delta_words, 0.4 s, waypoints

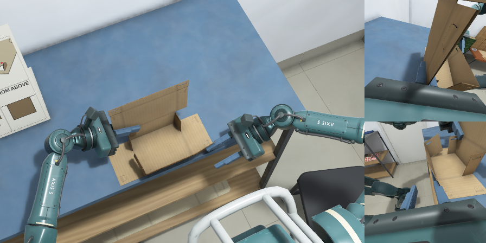R 99 1227 492, -83 43 -35, -42 -6 91, 42. L -118 1187 559, 84 38 39, 41 2 -91, 1. Base. Camera 1262, 1 90 44, 100 -1 0

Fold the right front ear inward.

R left 32 up 5 away 19 tipaway 6 tipleft 3 open 1 L right 1 tipaway 0 close 1 B500500500
